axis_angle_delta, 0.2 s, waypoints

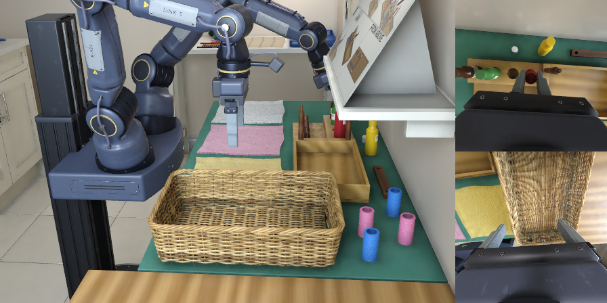R 401 -384 230, 0 0 -100, 0 -100 0, 110. L 662 79 139, 42 -1 -91, 0 -100 1, 22. Base. Camera 523 -1398 611, -13 91 -39, 99 12 -4

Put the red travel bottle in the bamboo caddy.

right position: 0.0 0.0 0.0; rotation: -0.85 0.53 0.02 0.1
left position: 0.0 0.0 -0.8; gripper: 1.7
base: 0.0 0.0 0.0
